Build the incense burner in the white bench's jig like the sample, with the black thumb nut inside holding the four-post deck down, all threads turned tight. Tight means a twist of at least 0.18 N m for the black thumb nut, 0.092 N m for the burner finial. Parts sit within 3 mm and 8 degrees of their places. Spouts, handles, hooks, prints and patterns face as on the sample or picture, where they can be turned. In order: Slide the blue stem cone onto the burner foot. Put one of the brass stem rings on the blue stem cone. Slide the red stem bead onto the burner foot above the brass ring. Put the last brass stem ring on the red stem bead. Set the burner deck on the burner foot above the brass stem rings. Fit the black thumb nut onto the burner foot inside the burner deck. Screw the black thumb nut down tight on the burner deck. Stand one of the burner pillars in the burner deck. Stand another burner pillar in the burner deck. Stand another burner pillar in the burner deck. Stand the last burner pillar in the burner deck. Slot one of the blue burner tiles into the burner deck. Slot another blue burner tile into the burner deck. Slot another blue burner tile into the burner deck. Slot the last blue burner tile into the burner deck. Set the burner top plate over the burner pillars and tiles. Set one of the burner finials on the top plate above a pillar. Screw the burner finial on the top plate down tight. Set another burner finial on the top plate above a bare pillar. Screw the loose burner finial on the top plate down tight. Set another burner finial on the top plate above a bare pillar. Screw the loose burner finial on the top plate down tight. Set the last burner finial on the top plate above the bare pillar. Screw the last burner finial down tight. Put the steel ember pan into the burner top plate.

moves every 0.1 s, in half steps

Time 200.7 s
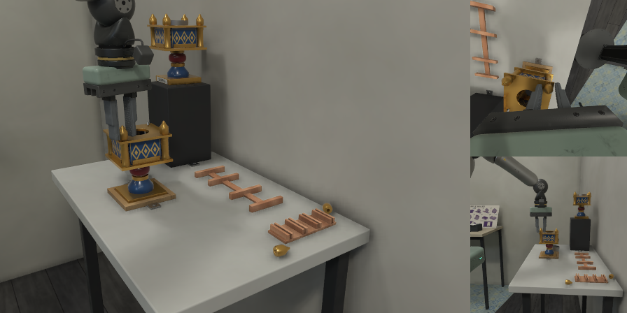C518 R447551432500600500445500417026e394449373

R500500500500394500500
R500500500500394500500
R502500501500396500500
R500500500500396500500
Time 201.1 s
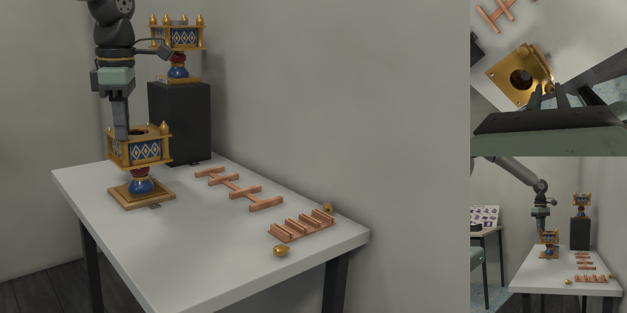C518 R447551432500600500521500402026e397449371

R500500500500394500500
R500500500500394500500
R500500500500394500500
R500500500500394500500
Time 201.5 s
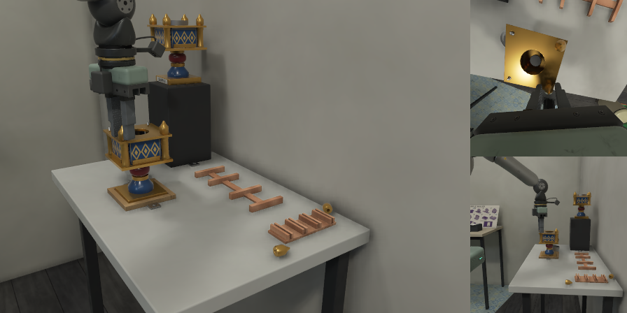C518 R447551432500600500585500448026e399448369

R500500500500396500500
R500500500500396500500
R500500500500394500500
R500500500500394500500e504500498
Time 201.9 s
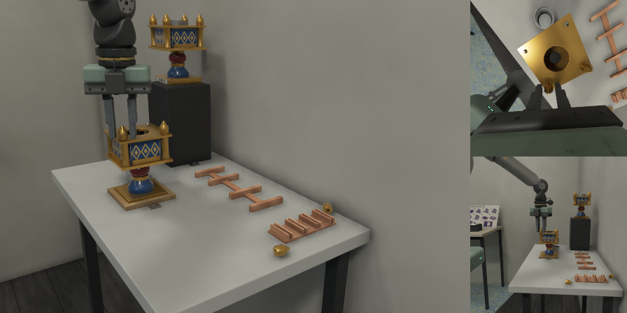C518 R447551432500600500597500524026e401449368

R500500500500394500500
R500500500500394500500
R501500498501394498500
R500500500501396498500
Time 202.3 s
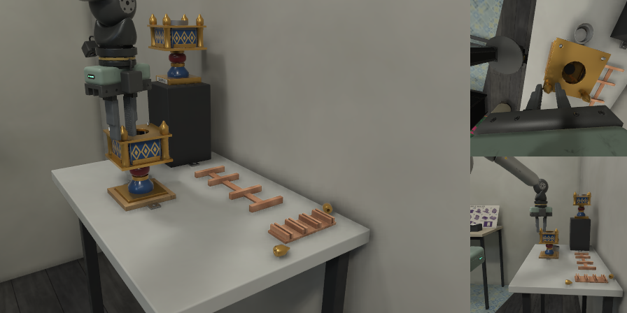C518 R447551432500600500550500587026e402449367

R500500500500396500500
R500500500500394500500
R500500500500394500500
R500500500500394500500
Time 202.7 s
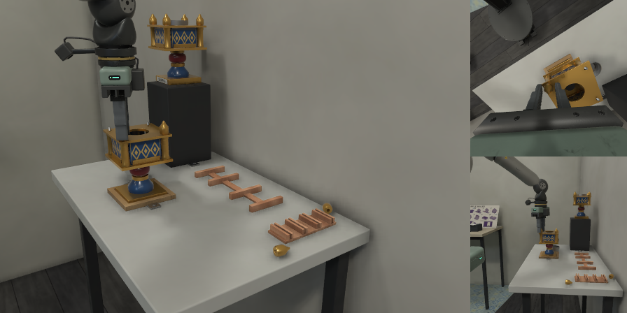C518 R447551432500600500473500596026e405449365

R500500500500398500500
R500500500500430500500
R499500502500472500500
hold
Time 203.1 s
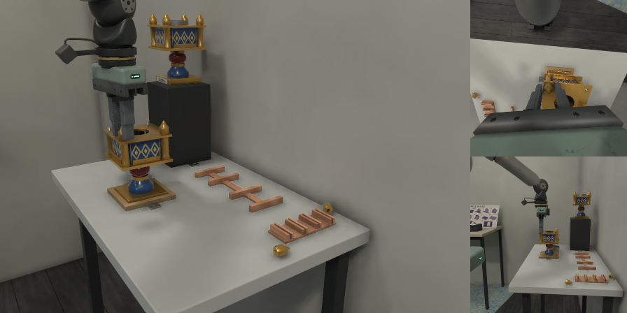C518 R447551433500600500429500570026e407449364

R500500500
R501500498500502500475
hold
hold
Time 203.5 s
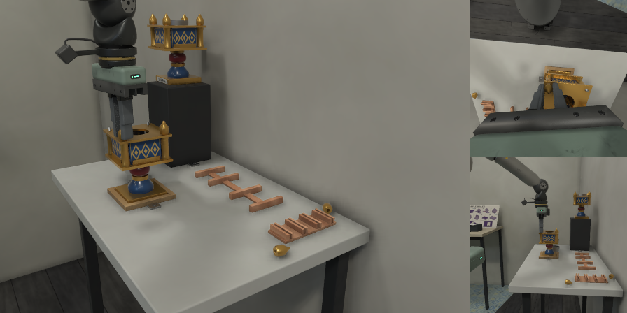C518 R447551432500600500429500571017e407449364

hold
R500500500500502500500
R500500500500536500500
R500500500500578500500
R500500500500600500500
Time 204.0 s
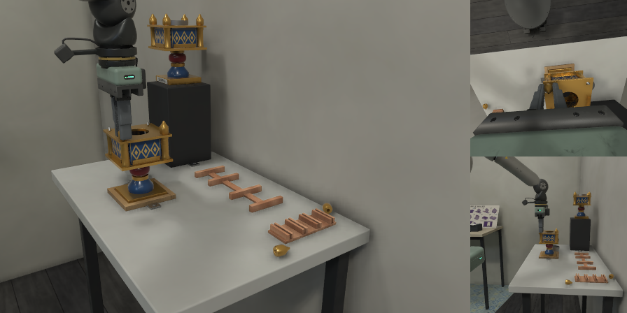C518 R447551432500600500452500588017e406449364

R499500502500604500500
R499500502500604500500
R499500502500606500500
R499500502500606500500
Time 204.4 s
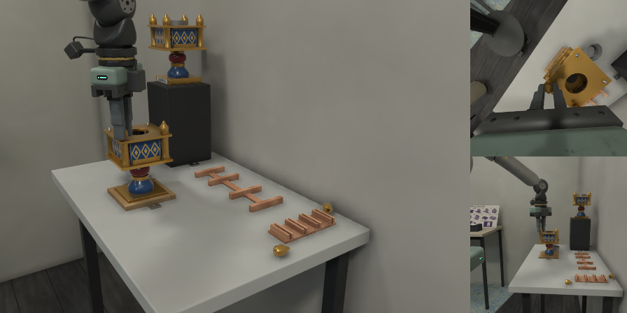C518 R447551432500600500530500596017e403449366

R499500502500606500500
R499500502500606500500
R499500502500604500500
R499500502500604500500
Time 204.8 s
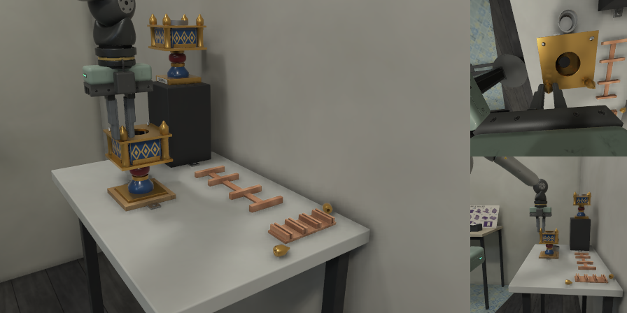C518 R447551432500600500589500545017e401448368

R499500502500606500500
R500500503500606500500
R500500503500604500500
R500500503500604500500
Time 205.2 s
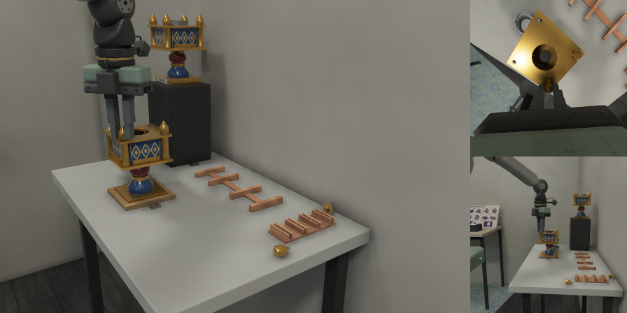C518 R447551432500600500595500468017e399448369

R500500503500606500500
R500500503500606500500
R500500503500606500500
R502500501500606500500
